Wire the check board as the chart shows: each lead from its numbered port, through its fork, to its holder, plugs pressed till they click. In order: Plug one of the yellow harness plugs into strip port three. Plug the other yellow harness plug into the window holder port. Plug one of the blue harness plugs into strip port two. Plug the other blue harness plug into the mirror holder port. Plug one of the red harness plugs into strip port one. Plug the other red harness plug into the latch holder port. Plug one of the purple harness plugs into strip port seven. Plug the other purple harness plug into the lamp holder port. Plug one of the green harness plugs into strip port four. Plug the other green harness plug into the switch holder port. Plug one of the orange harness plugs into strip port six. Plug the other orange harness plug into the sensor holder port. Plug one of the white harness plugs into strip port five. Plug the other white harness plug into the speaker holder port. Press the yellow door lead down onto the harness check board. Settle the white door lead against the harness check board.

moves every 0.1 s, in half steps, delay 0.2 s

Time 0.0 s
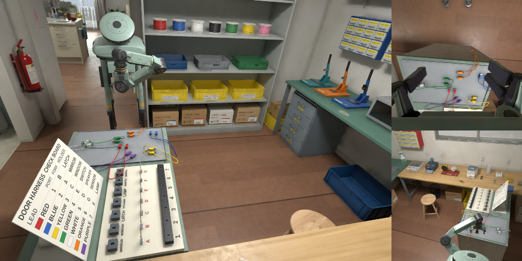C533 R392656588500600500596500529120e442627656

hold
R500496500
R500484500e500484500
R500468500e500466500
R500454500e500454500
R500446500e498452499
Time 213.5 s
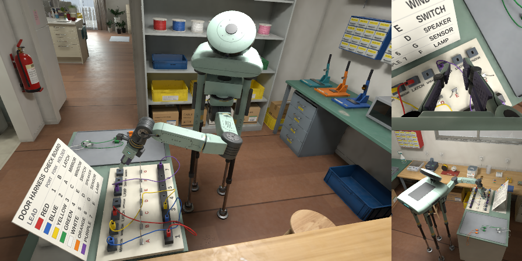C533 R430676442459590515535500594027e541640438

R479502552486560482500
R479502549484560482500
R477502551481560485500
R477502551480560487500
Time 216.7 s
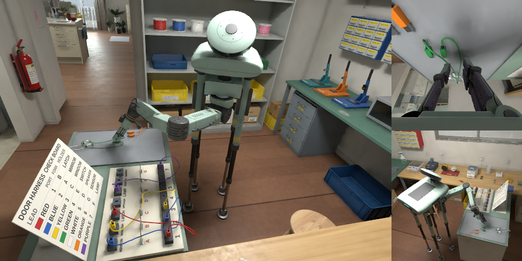C533 R397698520445583492515500401027e490640458

R498530512501500498500
R496514518
R495504522
R495500526
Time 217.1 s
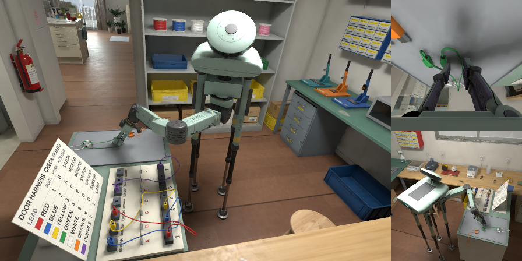C533 R397706522446584493515501401027e488643459

R495500526
R494502523
R494504521
R498514512
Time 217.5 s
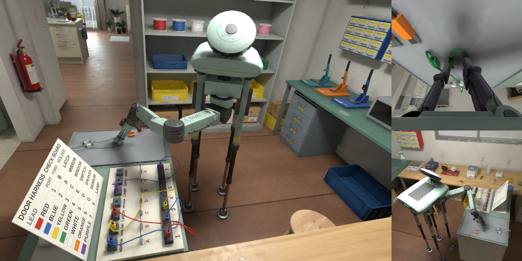C533 R396706527446584493515501401027e485643462

R499522504
R500518500
hold
hold
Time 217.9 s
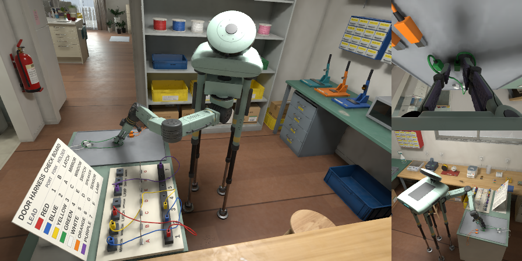C533 R395709529446584493515501401027e483645463

R501502498500500500473
hold
hold
R500502503501500498500
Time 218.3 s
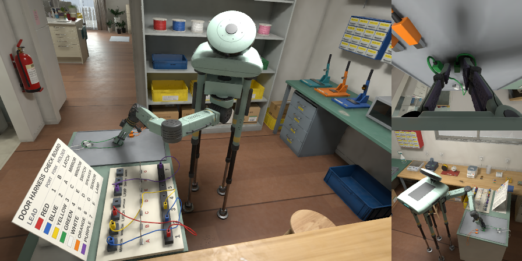C533 R395709529446584492515501401025e483645463

hold
hold
hold
hold
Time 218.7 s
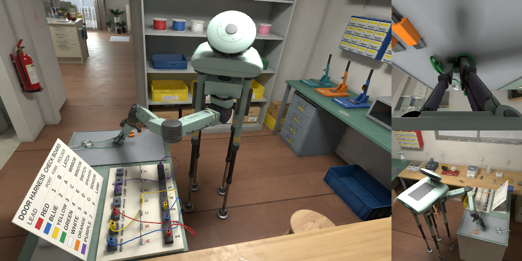C533 R395709529446584492515501401013e483645463

hold
hold
R506486499
R512464497501500498500
R518430494509498492500
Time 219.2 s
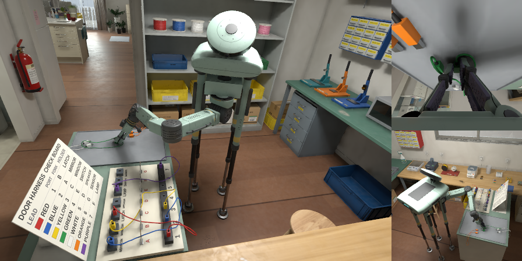C533 R396709529446584493515501401013e484644463

R519404495520498485500e525472481
R519386495530498478500
R518374496537500473500
R517370498540502473500
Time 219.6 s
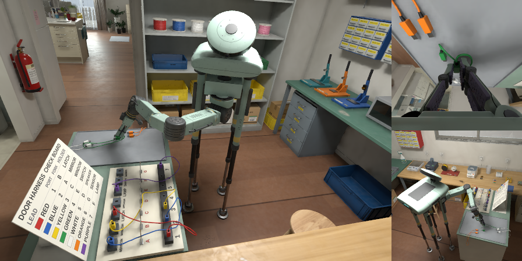C533 R400690528455589503517512402013e488638459

R518366499541500474500
R521366499540496473500
R521370499537492473500
R523368500535482475500
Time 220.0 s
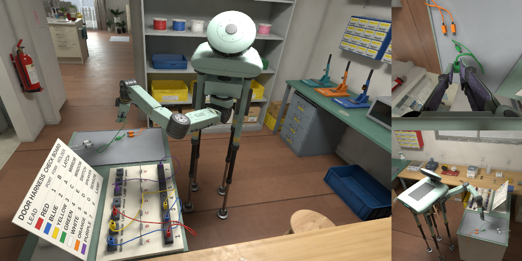C533 R404663528472592529522535409013e491633459

R526372500533472475500
R528370500530462475500
R531370499530454475500
R533380500530446478500
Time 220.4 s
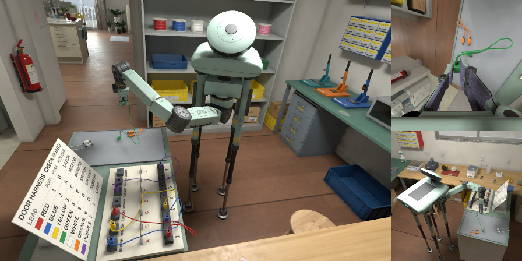C533 R410636528481587546545549426013e491624461

R531390499529442482500
R531392499530442485500
R531390499530442488500e544466489
R531390499533440493500e541476487
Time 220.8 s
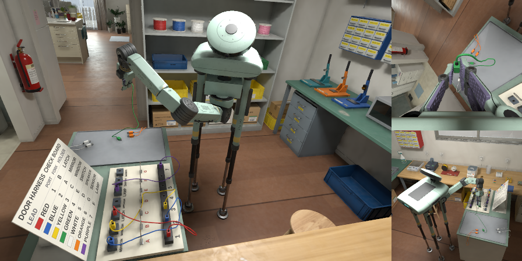C533 R417611528472579554576553462013e500613459

R530390498532440498500e541482487
R530390498533440503500e541482487
R528392500532442508500e532484492
R528394500530442511500e522486497
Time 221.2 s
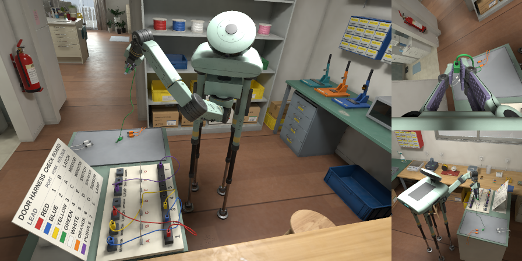C533 R423588527450567554583554510013e508608457

R527402498526446513500e518482504
R520426498518460512500e509484505
R512450497513474510500e501492506
R506474499506486505500e495498503
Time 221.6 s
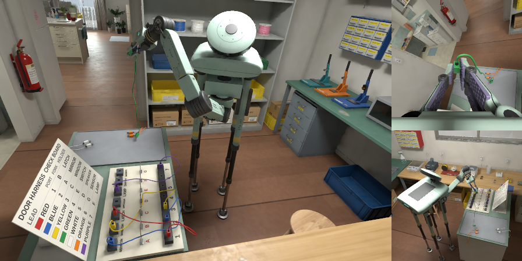C533 R429568527426553542567555549013e512605457

hold
hold
R498502499500500500500
hold
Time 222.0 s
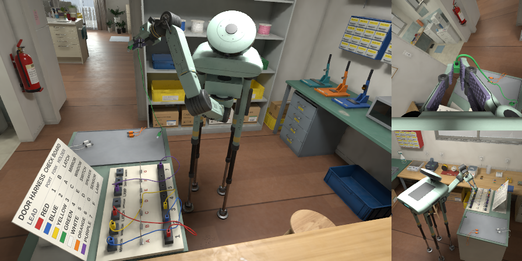C533 R429565527423550539563555555013e512604458

hold
hold
hold
hold
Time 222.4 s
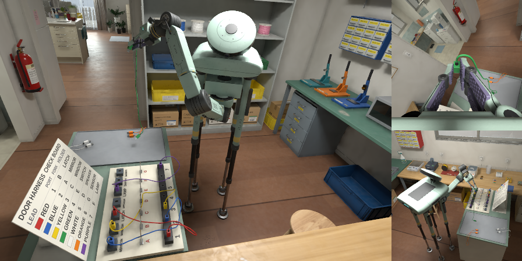C533 R429565527422550539563555555013e512604458

hold
R498500499
hold
hold
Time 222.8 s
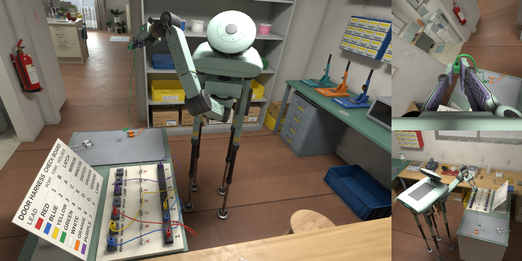C533 R429565527423550539563555555013e512604458

hold
hold
hold
hold
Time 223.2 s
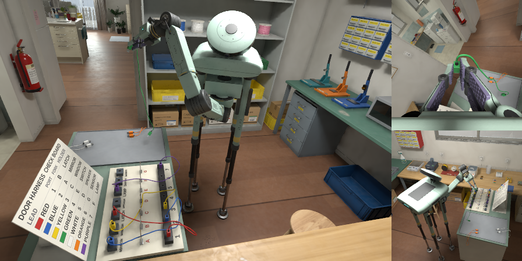C533 R429565527423550539563555555013e511604458

hold
hold
hold
hold
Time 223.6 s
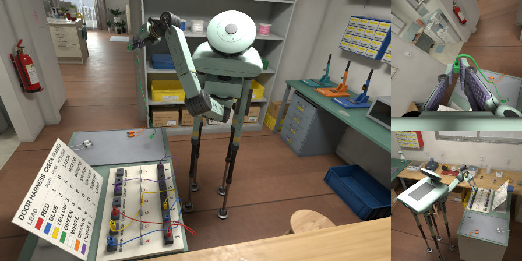C533 R429565527423550539563555555013e511604458

hold
hold
hold
hold
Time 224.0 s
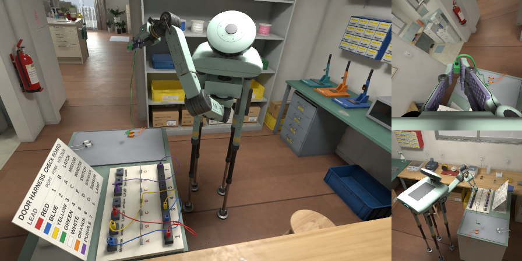C533 R429565527423550539563555555013e511604458

hold
hold
hold
hold
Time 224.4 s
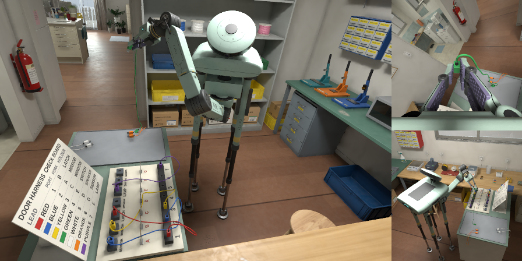C533 R429565527423550539563555555013e511604458

hold
hold
hold
hold
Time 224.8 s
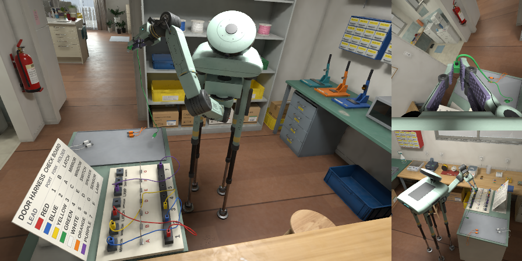C533 R429565527423550539563555555013e511604458

hold
hold
hold
hold
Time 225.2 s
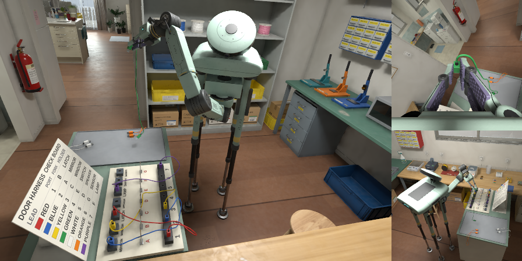C533 R429565527423550539563555555013e511604458

hold
hold
hold
hold
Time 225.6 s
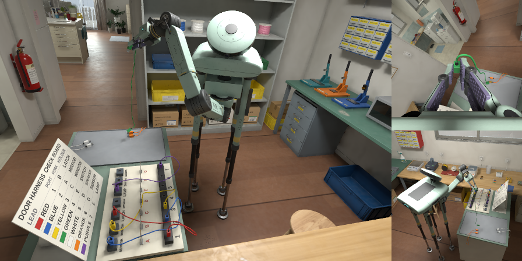C533 R429565527423550539563555555013e511604458

hold
hold
hold
hold
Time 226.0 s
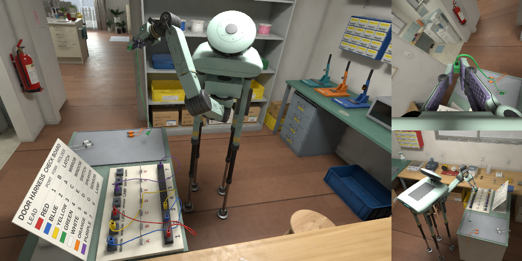C533 R429565527423550539563555555013e511604458

hold
hold
hold
hold
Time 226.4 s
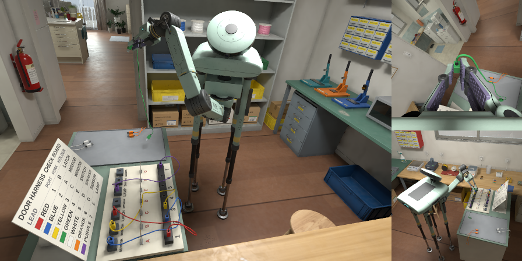C533 R429565527423550539563555555013e511604458

hold
hold
hold
hold
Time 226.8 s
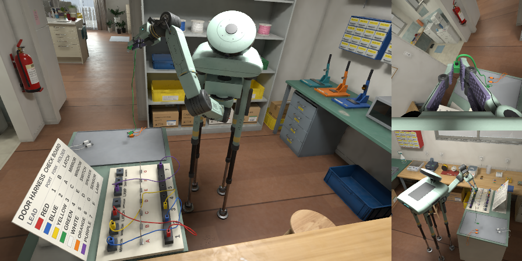C533 R429565527423550539563555555013e511604458

hold
hold
hold
hold
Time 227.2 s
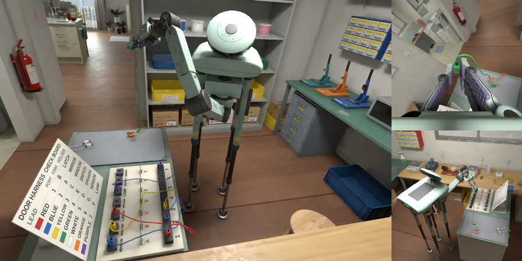C533 R429565527423550539563555555013e511604458

hold
hold
hold
hold
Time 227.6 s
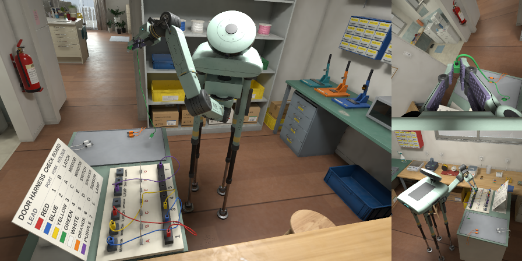C533 R429565527423550539563555555013e511604458

hold
hold
hold
hold
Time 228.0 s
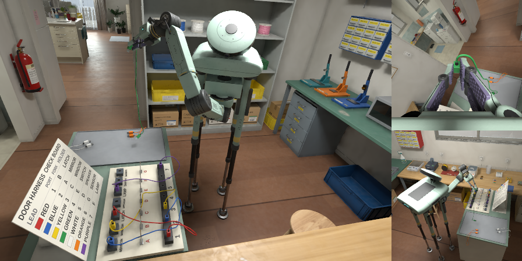C533 R429565527423550539563555555013e511604458

hold
R500518500504498498500
R501540498508496496500
R503566492511492493500
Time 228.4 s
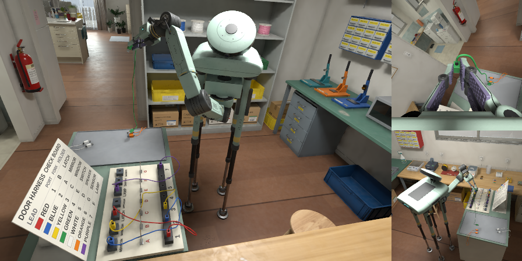C533 R429566527423550539563554556013e512605457

R506580487512490492500
R511586476507492491500e522554466
R517584465503494487500e523556467
R523578452497494488500
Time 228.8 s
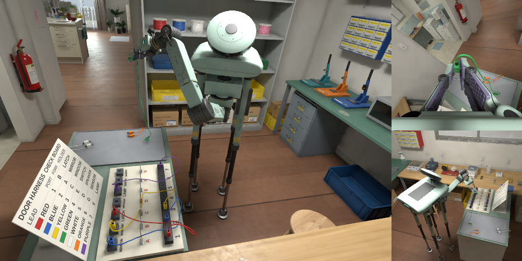C533 R430582524423551537562547563013e516615450

R528570443493496487500
R533564432486498486500
R536558422480498487500
R545554405472500488500e553528481
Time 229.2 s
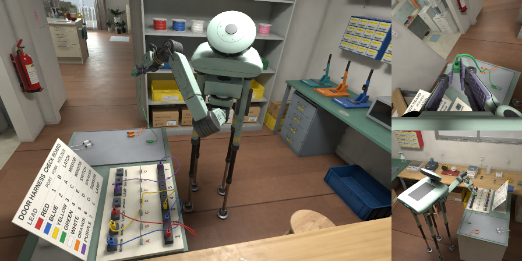C533 R436597512426559533564544563013e524624444

R552550393467502487500e556526483
R555548385463500489500e564528484
R553544384463500491500
R554540387464500494500
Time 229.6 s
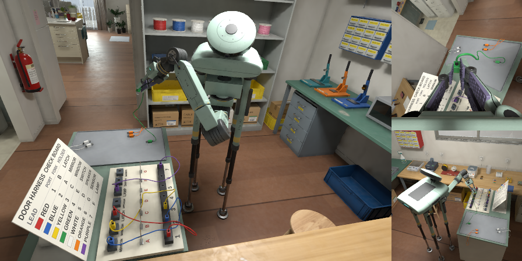C533 R446608490431570518567552552013e536631440

R555542383464500494500
R554546387468498495500e596522502
R551552390472500493500e593528505
R550562394479504494500
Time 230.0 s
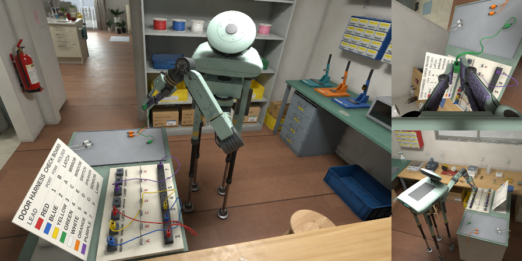C533 R457617466434575500569561538013e553637439

R547572399489508491500
R542582408498510486500e555550511
R539590416505514481500e551532513
R536600426516518477500e535526510
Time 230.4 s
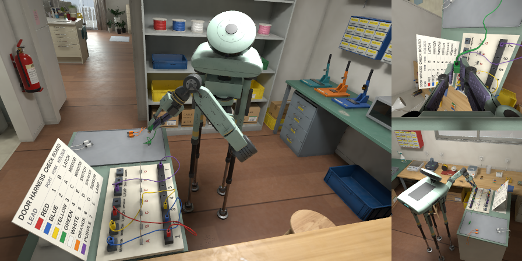C533 R467632445439579497575560528013e567649440

R530608437527518473500e516516505
R525616446535518469500e504492501
R524620450540518465500e494472495
R522618453542516467500
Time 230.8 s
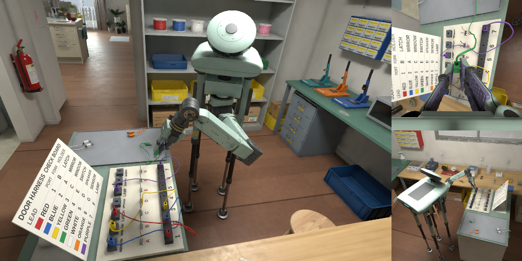C533 R473655431456588519588539526013e572652442

R519616456539514467500e457472489
R517616462535510469500
R516600470526504477500
R509582482517502485500e468494495
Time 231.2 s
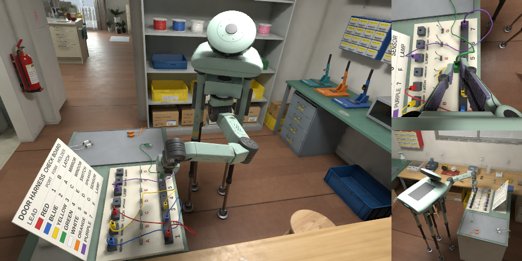C533 R478680421480585549597509523013e564648440

R506556489507502491500
R502522497501500496500
R500508500
hold
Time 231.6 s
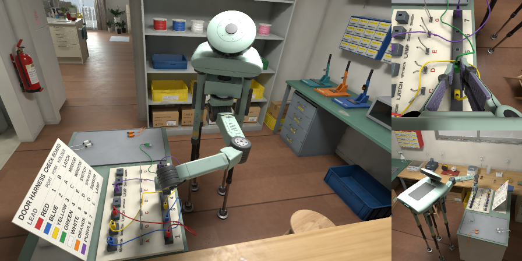C533 R479692419487582556597500522013e559649439

hold
hold
hold
R500504500508500503500
R501508498518500506500
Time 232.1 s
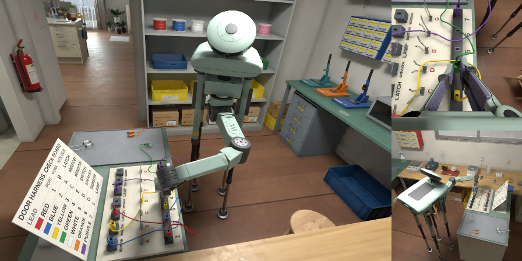C533 R479692419487582556597500523013e559649439

R502514497531500509500e478518498
R502518494538500513500e462526496
R501516496536500513500e464532497
R501516498528500510500e468532498
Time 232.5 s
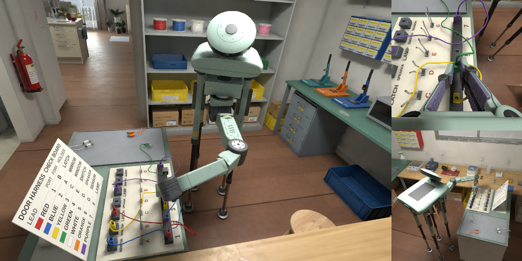C533 R480695418482568571597502523013e554653438

R501516498516500505500e478526498
R500514497e486514499
R500518500e493512499
R500520500500502500500
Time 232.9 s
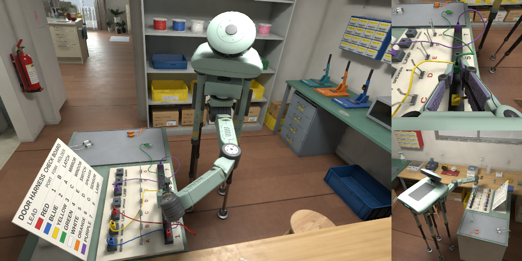C533 R480698417479556580597503523013e550658438

hold
hold
hold
hold
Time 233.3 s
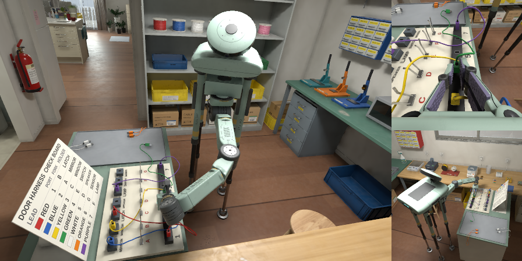C533 R480700417480556580597503523013e549660438

R499514502
R498520503
R498526503
R498528503
R498522503
hold
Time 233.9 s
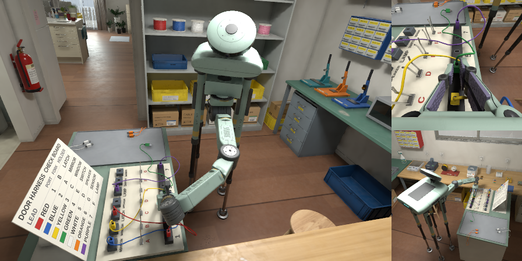C533 R480701417479556580597504523013e548661439

hold
R498512503
R498504503497500498514
R498502503498500499500
R499500502
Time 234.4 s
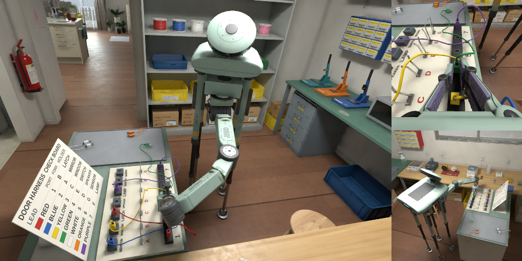C533 R480701417479556580597503523013e549660439

hold
hold
hold
hold
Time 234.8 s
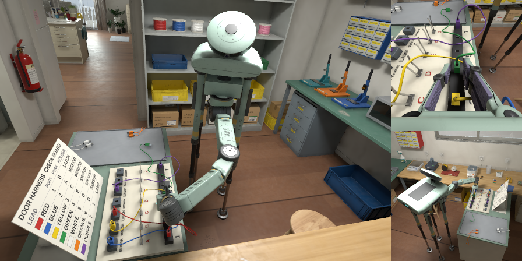C533 R480701417479556580597503523027e549660439

hold
R502486491
R505468484
R502440484e490450497
R499416494500502500506e494420495
R490404523497516498500e486396502
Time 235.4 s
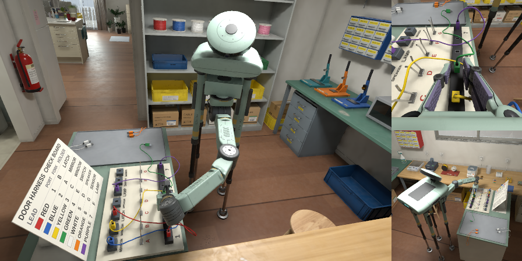C533 R480697415479556580597503523027e547656438

R479412555494530495508e477392507
R467440586492542494500e470412509
R460472606491550493500e464444510
R456500613491552493500e457468509
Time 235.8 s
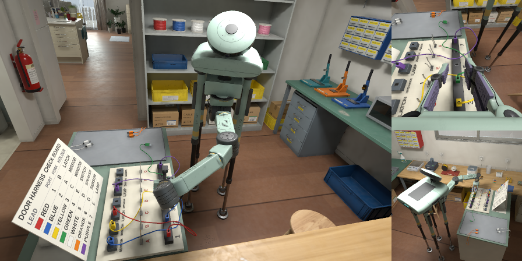C533 R478678422492559580600501509036e543635439

R454508616489552494500e447474509
R455512612490550497500e446484511
R456514610488550498500e436484513
R456516610488550498500e428488517
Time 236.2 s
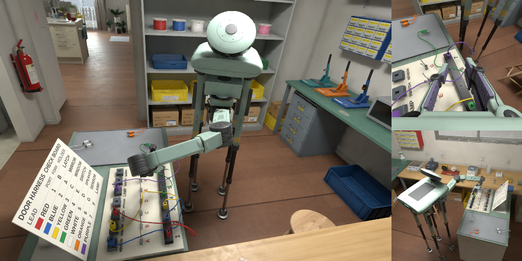C533 R469678446524565572596496471036e533629441

R453514611488548498500e420488524
R452512612489550501500e414492529
R454512609489550501500e410492536
R453514614489550504500e404492544
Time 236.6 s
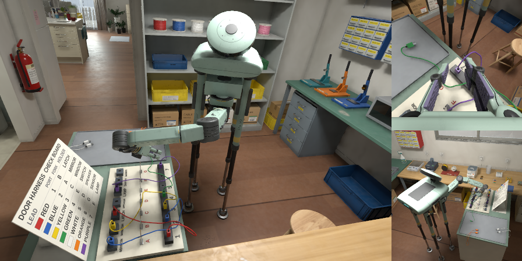C533 R459681470548570552579491439036e516626446

R453514614489550504500e402494553
R453514611491550505500e403498561
R453514608489548507500e404500570
R452520610491550508500e405506578
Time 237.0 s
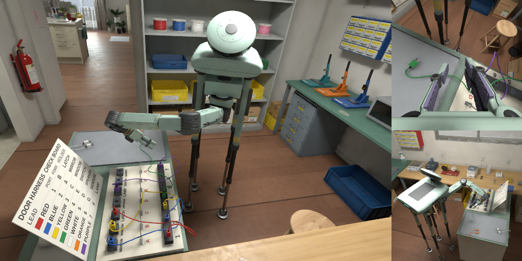C533 R449684494562574525551486415036e495625457

R455528605491548508500e413496587
R462546590492542507500e426494587
R468556572495532506500e441510571
R478552547498522506500e461520546
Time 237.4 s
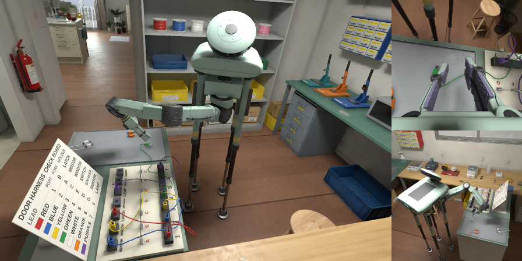C533 R440689517562578497519481404036e477625476

R488540528499512504500e477518525
R496522512
hold
hold
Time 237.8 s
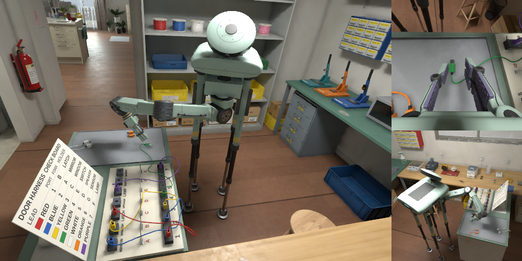C533 R436698526559580487505480402036e471629483

hold
hold
R500500500500502500500
R500508500499502502500
